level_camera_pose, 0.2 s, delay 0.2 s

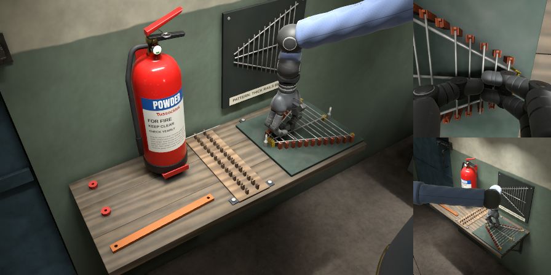R 264 878 1104, 3 100 -3, -86 1 -51, 0, tips 0 -9 158, 15 8 160, -15 8 160. Base. Camera 925, -1 63 77, 100 2 0
R566719526503600497414501449000t500500500i500500500m500500500 B500500500

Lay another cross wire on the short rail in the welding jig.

R566722526502600497414501449000t500504497i500500501m500500501
